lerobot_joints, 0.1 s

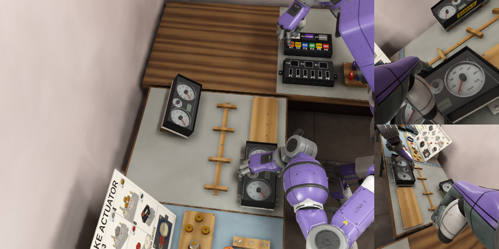R joints 106 70 -22 122 -72 97 -172, 401 -240 1022, 0 0 -100, 68 73 0, 0, tips 21 45 81, 17 48 125, 6 43 74, -10 40 66. L joints 116 60 -86 142 46 -85 85, 445 151 795, -1 -3 -100, -100 -2 1, 96, tips 16 13 122, 21 -112 121, 4 -106 125, -13 -106 120. Torso joints 255. Camera 472 863 1996, 17 -58 -80, -98 -20 -6
{"right_j1.pos": 106.3, "right_j2.pos": 70.2, "right_j3.pos": -21.8, "right_j4.pos": 122.2, "right_j5.pos": -71.7, "right_j6.pos": 97.3, "right_j7.pos": -172.2, "right_grip.pos": 0, "right_thumb_x.pos": 21.1, "right_thumb_y.pos": 44.5, "right_thumb_z.pos": 80.7, "right_index_x.pos": 17.3, "right_index_y.pos": 48.0, "right_index_z.pos": 124.6, "right_middle_x.pos": 5.8, "right_middle_y.pos": 43.4, "right_middle_z.pos": 73.9, "right_ring_x.pos": -9.9, "right_ring_y.pos": 40.2, "right_ring_z.pos": 66.0, "left_j1.pos": 115.8, "left_j2.pos": 60.5, "left_j3.pos": -86.1, "left_j4.pos": 142.4, "left_j5.pos": 46.2, "left_j6.pos": -85.3, "left_j7.pos": 84.9, "left_grip.pos": 100, "left_thumb_x.pos": 16.0, "left_thumb_y.pos": 12.8, "left_thumb_z.pos": 121.7, "left_index_x.pos": 21.1, "left_index_y.pos": -111.8, "left_index_z.pos": 120.8, "left_middle_x.pos": 3.7, "left_middle_y.pos": -106.2, "left_middle_z.pos": 125.1, "left_ring_x.pos": -12.6, "left_ring_y.pos": -105.7, "left_ring_z.pos": 120.4, "t1.pos": 255.1}

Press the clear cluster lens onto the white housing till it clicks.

{"right_j1.pos": 106.2, "right_j2.pos": 70.2, "right_j3.pos": -21.9, "right_j4.pos": 122.2, "right_j5.pos": -71.7, "right_j6.pos": 97.3, "right_j7.pos": -172.2, "right_grip.pos": 0, "right_thumb_x.pos": 21.7, "right_thumb_y.pos": 45.2, "right_thumb_z.pos": 80.8, "right_index_x.pos": 17.2, "right_index_y.pos": 48.4, "right_index_z.pos": 124.7, "right_middle_x.pos": 5.8, "right_middle_y.pos": 43.4, "right_middle_z.pos": 73.9, "right_ring_x.pos": -9.9, "right_ring_y.pos": 40.2, "right_ring_z.pos": 65.9, "left_j1.pos": 116.0, "left_j2.pos": 60.2, "left_j3.pos": -85.9, "left_j4.pos": 142.2, "left_j5.pos": 46.0, "left_j6.pos": -85.7, "left_j7.pos": 85.2, "left_grip.pos": 100, "left_thumb_x.pos": 15.9, "left_thumb_y.pos": 13.2, "left_thumb_z.pos": 121.1, "left_index_x.pos": 21.1, "left_index_y.pos": -112.0, "left_index_z.pos": 119.9, "left_middle_x.pos": 3.7, "left_middle_y.pos": -108.2, "left_middle_z.pos": 124.1, "left_ring_x.pos": -12.6, "left_ring_y.pos": -107.7, "left_ring_z.pos": 120.4, "t1.pos": 255.2}
